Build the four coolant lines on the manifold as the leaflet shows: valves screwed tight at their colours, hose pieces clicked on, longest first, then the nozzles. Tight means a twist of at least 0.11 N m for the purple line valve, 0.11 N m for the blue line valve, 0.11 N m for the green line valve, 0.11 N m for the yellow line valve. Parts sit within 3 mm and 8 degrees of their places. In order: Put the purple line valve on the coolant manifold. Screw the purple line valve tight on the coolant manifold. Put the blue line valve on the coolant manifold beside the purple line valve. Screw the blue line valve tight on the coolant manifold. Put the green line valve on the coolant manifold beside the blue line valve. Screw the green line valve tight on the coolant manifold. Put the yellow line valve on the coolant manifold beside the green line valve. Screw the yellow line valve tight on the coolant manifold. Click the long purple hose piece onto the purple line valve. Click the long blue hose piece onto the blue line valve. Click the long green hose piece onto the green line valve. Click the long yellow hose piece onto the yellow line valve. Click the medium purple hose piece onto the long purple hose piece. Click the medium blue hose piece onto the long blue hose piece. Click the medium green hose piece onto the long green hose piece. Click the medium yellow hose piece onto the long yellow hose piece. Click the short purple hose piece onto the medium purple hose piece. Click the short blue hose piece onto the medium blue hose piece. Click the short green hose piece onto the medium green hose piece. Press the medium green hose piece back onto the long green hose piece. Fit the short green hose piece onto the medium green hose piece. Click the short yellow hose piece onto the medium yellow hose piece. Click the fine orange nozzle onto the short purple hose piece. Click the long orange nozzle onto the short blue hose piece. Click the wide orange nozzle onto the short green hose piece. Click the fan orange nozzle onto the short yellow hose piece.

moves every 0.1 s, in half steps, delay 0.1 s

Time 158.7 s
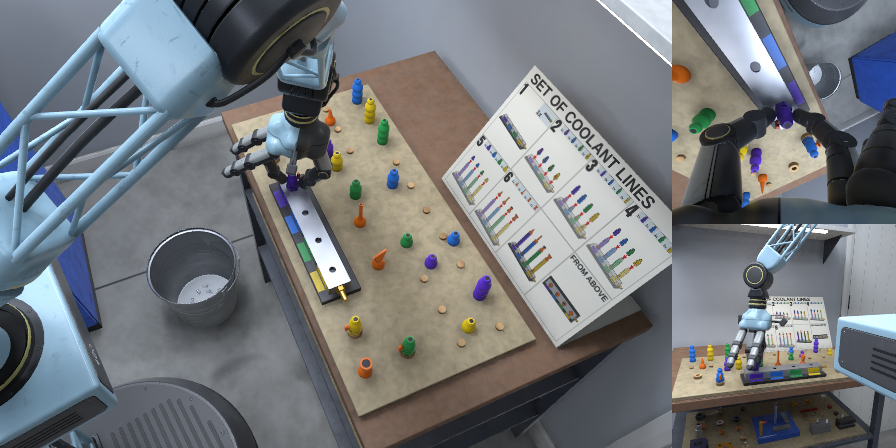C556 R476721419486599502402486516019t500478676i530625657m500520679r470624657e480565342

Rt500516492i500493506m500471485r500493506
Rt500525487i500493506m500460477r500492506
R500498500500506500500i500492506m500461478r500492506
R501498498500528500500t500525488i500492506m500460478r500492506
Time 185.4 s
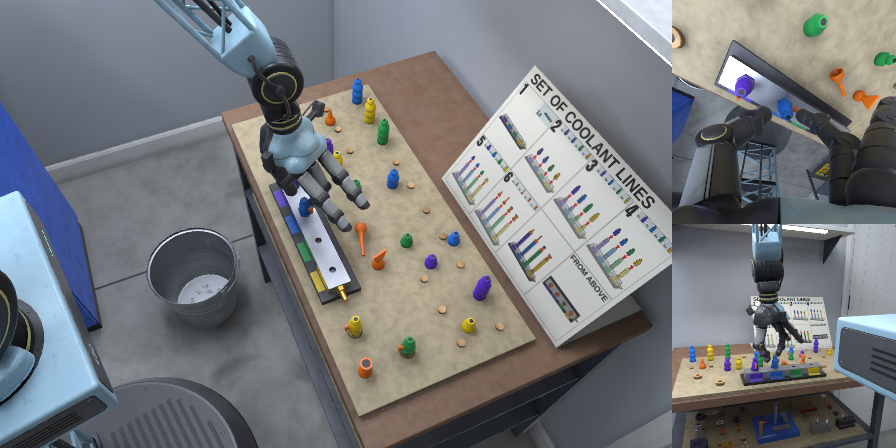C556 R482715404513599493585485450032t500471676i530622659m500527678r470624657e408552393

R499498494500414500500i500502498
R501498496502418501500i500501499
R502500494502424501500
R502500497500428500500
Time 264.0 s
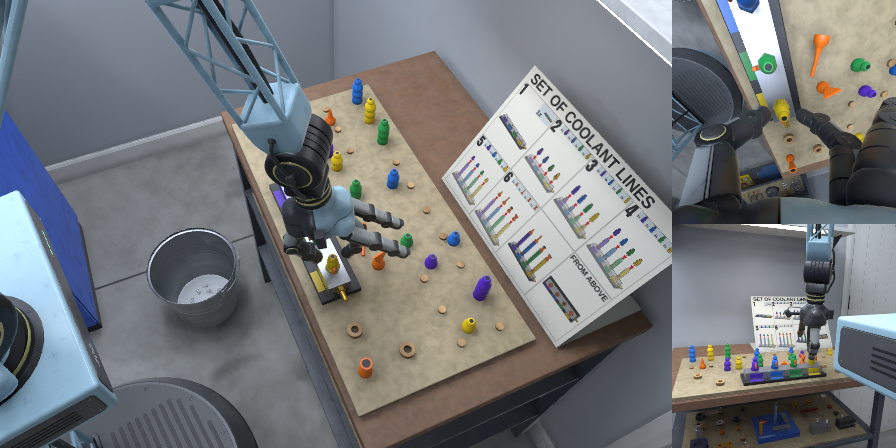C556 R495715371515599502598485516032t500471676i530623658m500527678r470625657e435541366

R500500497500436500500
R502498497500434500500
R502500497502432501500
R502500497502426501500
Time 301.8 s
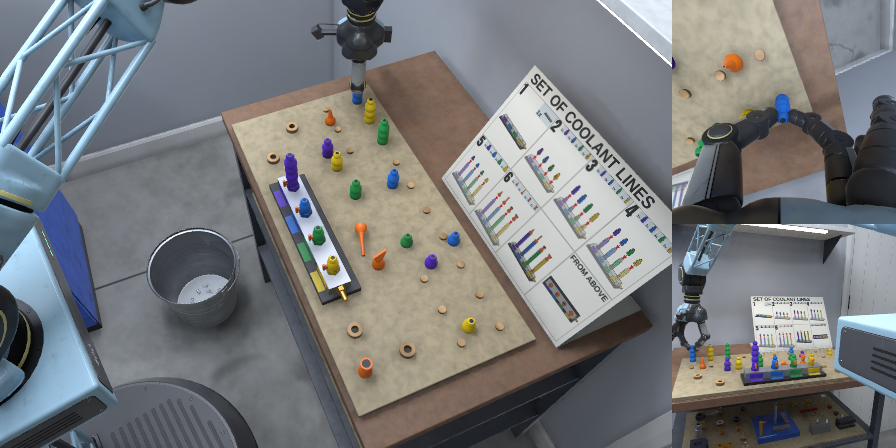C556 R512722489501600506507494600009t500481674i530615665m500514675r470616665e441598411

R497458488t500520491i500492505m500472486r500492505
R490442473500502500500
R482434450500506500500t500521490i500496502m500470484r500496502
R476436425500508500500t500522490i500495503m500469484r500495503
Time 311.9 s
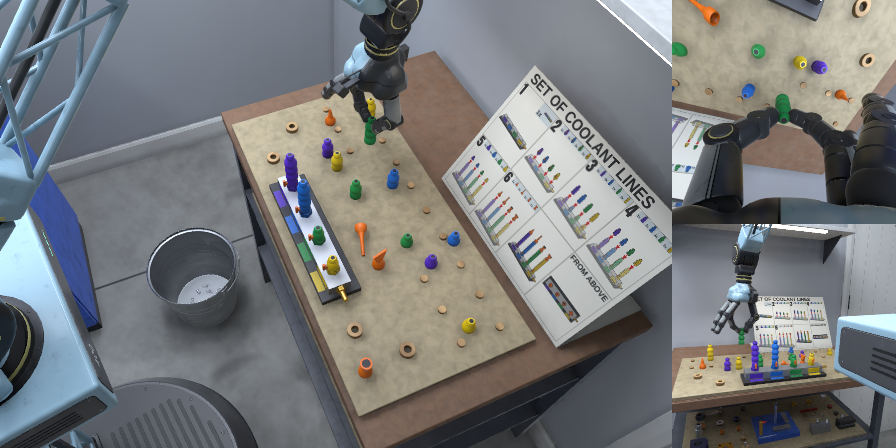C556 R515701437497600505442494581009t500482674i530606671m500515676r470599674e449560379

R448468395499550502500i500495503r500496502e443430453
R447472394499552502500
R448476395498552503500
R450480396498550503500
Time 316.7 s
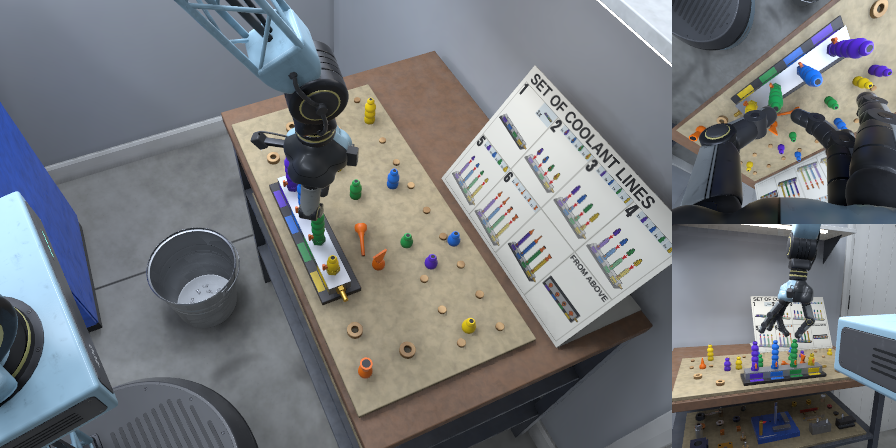C556 R491697390502600506524494597021t500476675i530604672m500521677r470599674e427534359

R533482607500492500500i500512491r500513490
R534494612500492500500t500498501i500507494r500509493
R536500613500490500500i500504496
R536506613500490500500r500503497
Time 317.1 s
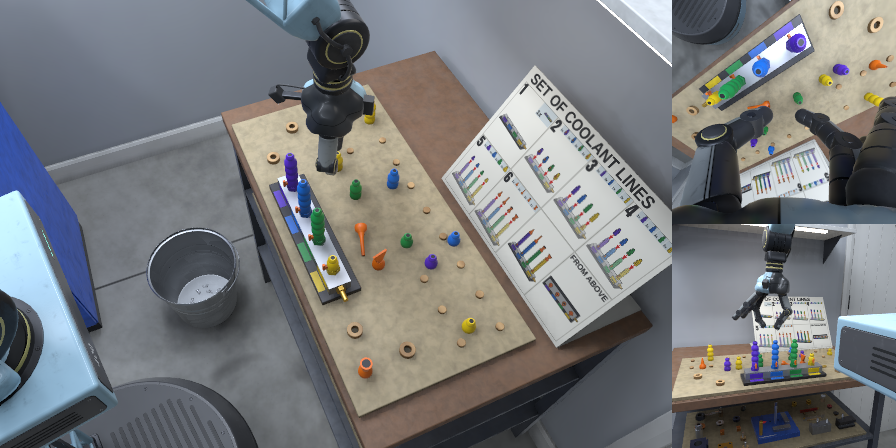C556 R498692412501600505518495598030t500472675i530623658m500526678r470621660e427539368

R536512613503492500500i500504496r500501499e519554561
R534518612503492500500i500505496
R535522610501492498500
R537526609501490498500i500504496
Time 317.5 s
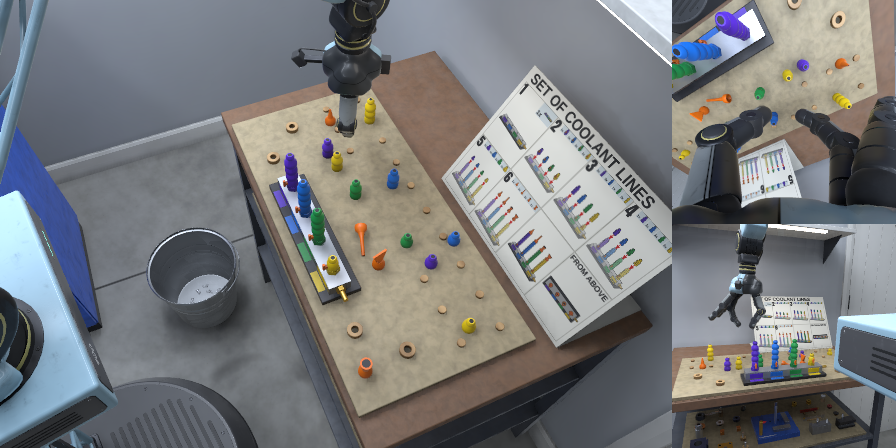C556 R506695436500600505512495599031t500471676i530621660m500526678r470624657e432551382

R533532607503490500500
R532538601504492498500i500501499
R530542587504494498500
R524544572503494500500
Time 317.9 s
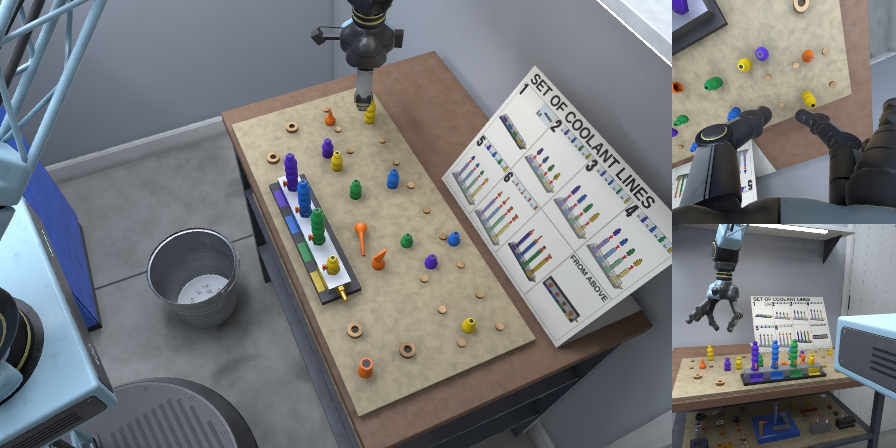C556 R514701460500600505505495600031t500471676i530625657m500526678r470625657e439568394

R518544553
R513542537503498500500e512550524
R509532519
R504524508501498498500
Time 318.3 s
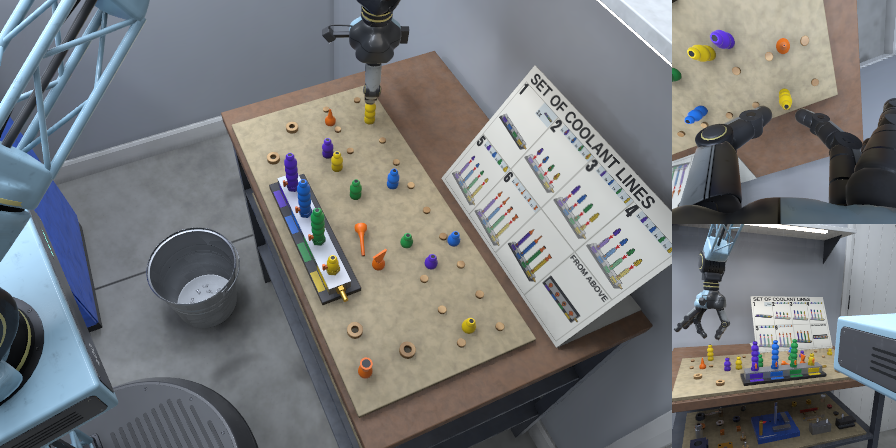C556 R518711472499600505502495600031t500471676i530625657m500526678r470624657e444583402

R502512501
R500504500
hold
hold
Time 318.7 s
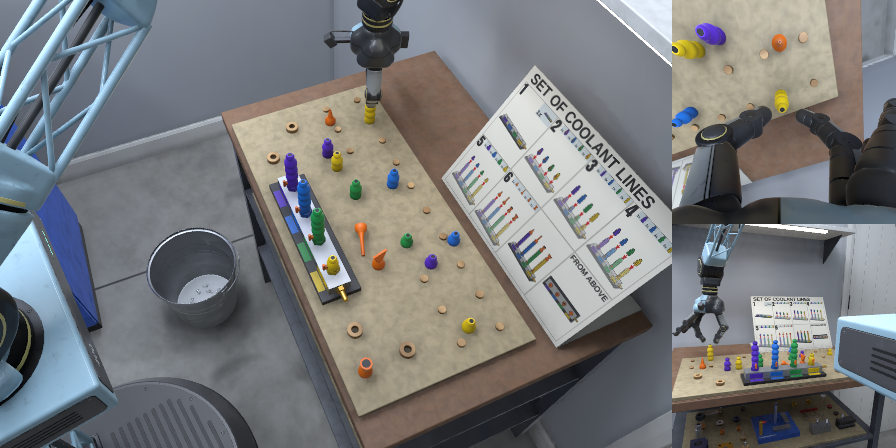C556 R518714474500600505501495600031t500471676i530625657m500526678r470624657e444586403

R502508497
R502516497
R502528497
R502536497
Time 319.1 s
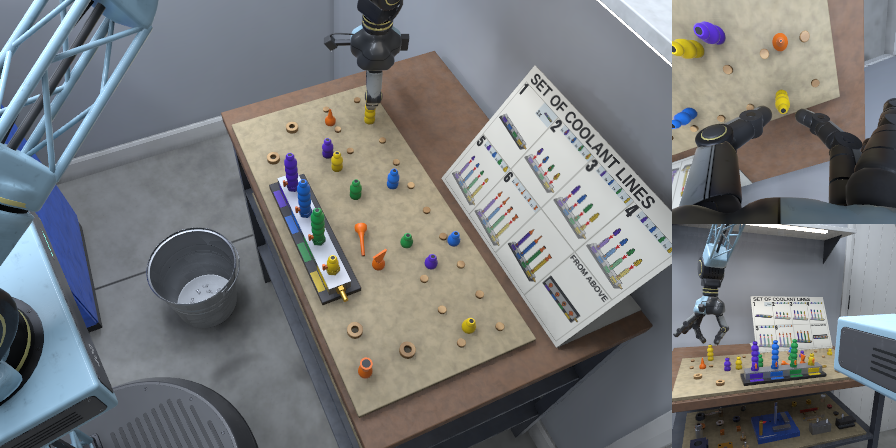C556 R518716473500600505501495600031t500471676i530625657m500526678r470624657e445586403

R501532498
R500520500
R500508500
hold
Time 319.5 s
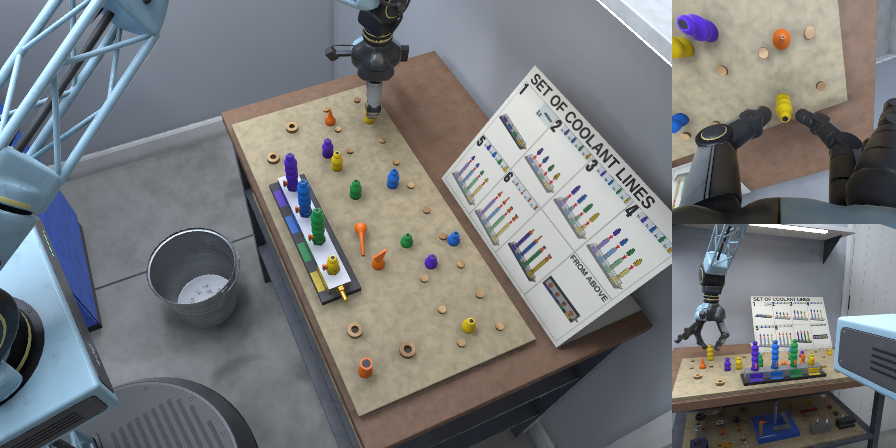C556 R519722473500600505501495600031t500471676i530625657m500526678r470624657e446590404

hold
hold
Rt500502500m500499501
Rt500506500m500496501
Rt500509500m500492500
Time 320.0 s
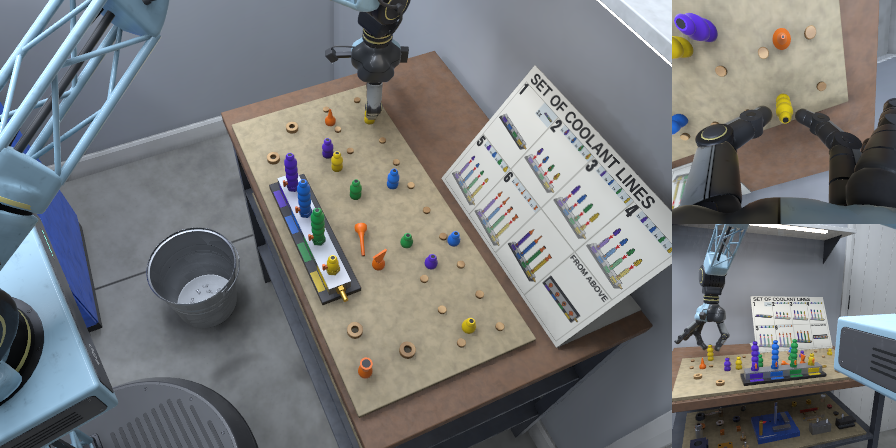C556 R519723473500600505501495600030t500472676i530625657m500526678r470624657e447590404

Rt500511500m500490500
Rt500505500m500494500
Rt500505498i500499501m500492497
Rt500514493i500494505m500475488r500495504
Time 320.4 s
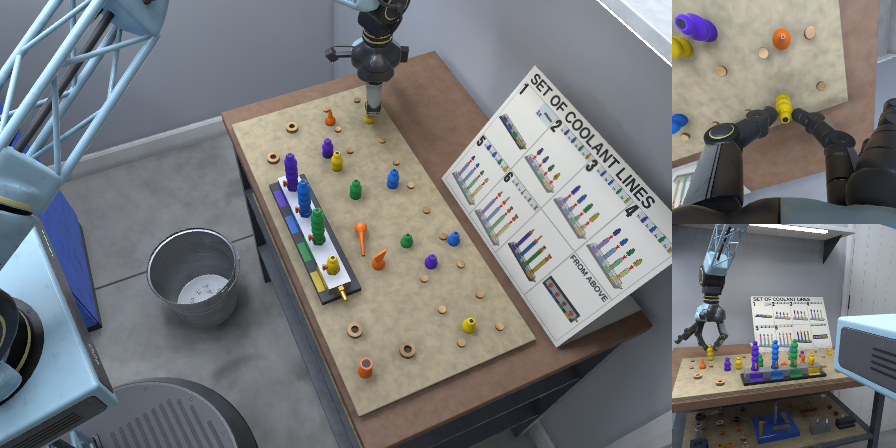C556 R519723473500600505501495600018t500479677i530625657m500521679r470624657e446590404

Rt500511495i500493506m500482492r500493506
R500498500t500508497i500493506m500488496r500493506
R500488500t500505499i500494504m500492498r500494505
R500476497i500497502r500497502
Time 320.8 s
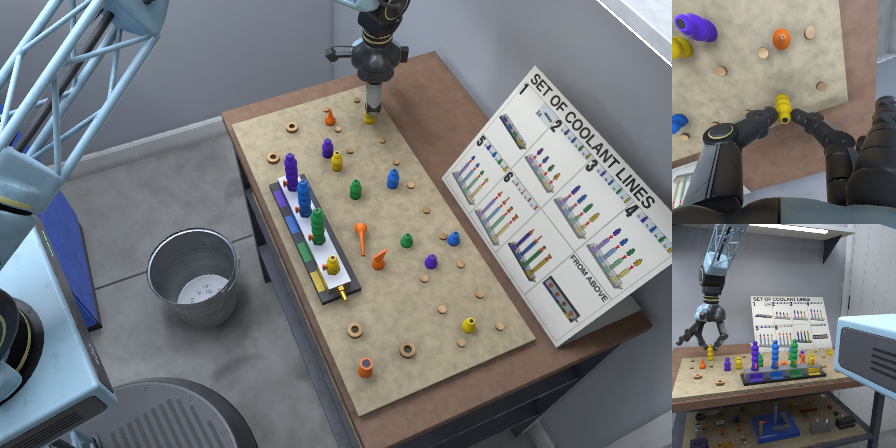C556 R519722473500600505501495600016t500479676i530617664m500519678r470617664e446589404

R496458485501502498500r500499500
R493446470
R489438444500504500500
R485442419499506502500t500506498i500501499r500501499e475418459
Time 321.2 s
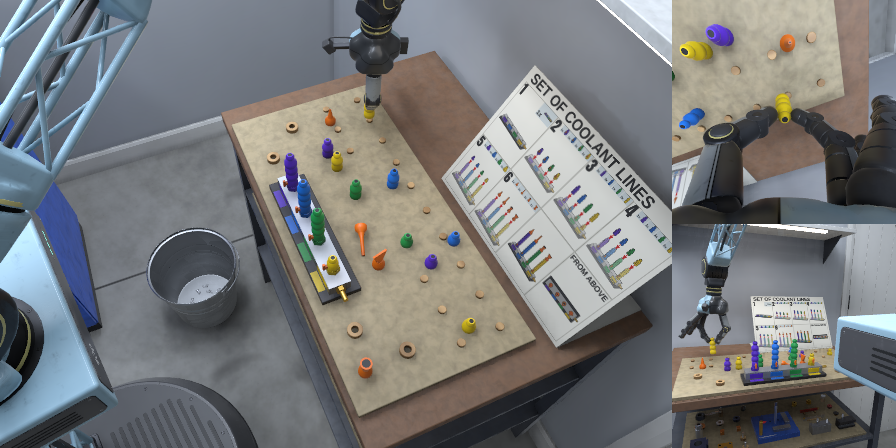C556 R517713468501600506502494600016t500479676i530615664m500519678r470615664e444582401

R481448401499506502500e474414451
R477454393499506502500e476416445
R477462389499508502500e478422442
R477468386499508502500e478430442
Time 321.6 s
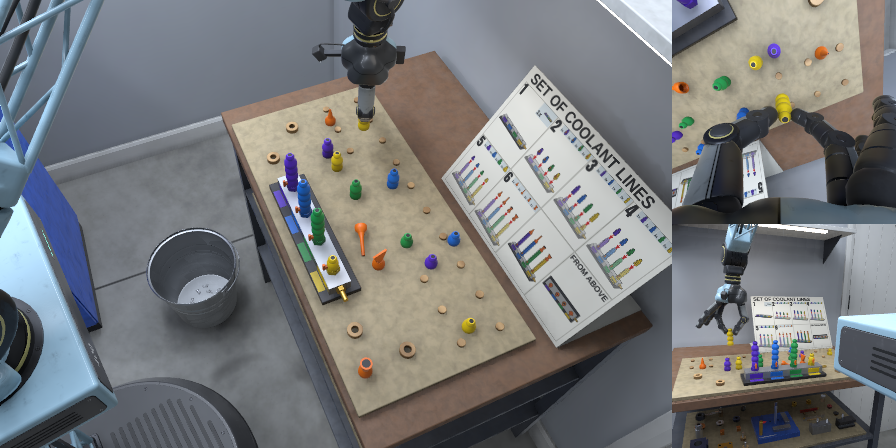C556 R513702447501600507507493600016t500479676i530616663m500519678r470616663e439563390

R475472385497508500500
R475474385497508500500
R478478385499508502500
R478480385499508502500
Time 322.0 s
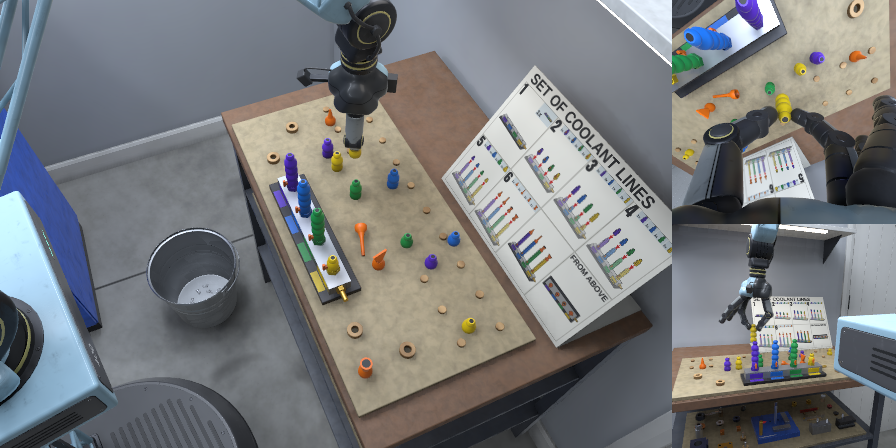C556 R507696422502600507513493599016t500479676i530616663m500519678r470616663e434548377

R477482383497508500500
R474484384497508500500
R476488388499508502500
R478492392499508502500
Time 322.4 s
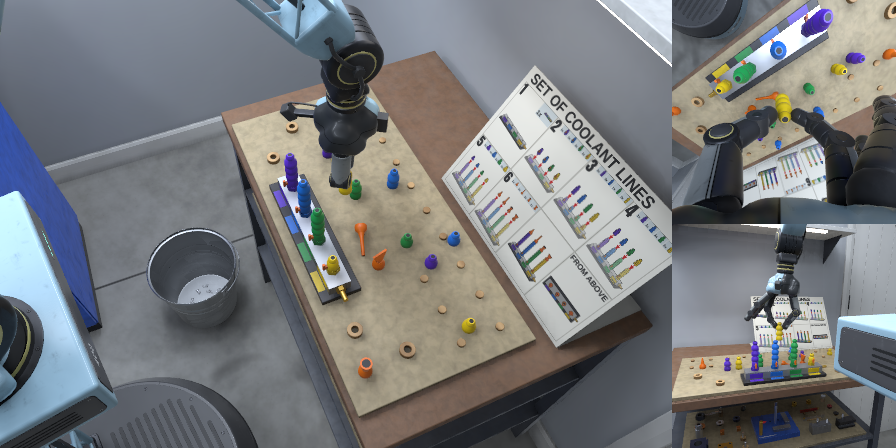C556 R502692397502600507519493598016t500479676i530616663m500519678r470616663e431537362

R481496401496506502500e485476459
R483498415497506500500e488482469
R485502432
R489504447499504502500
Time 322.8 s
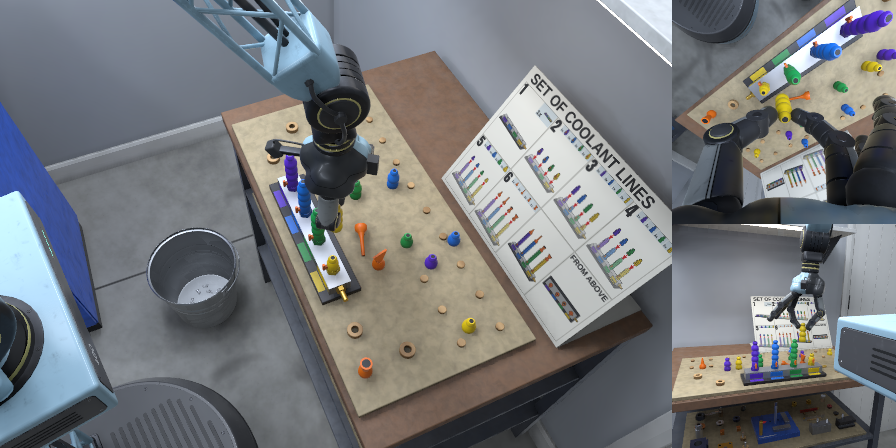C556 R497691377502600506524493597016t500479676i530616663m500519678r470616663e428531351

R494508464
R495510479
hold
hold
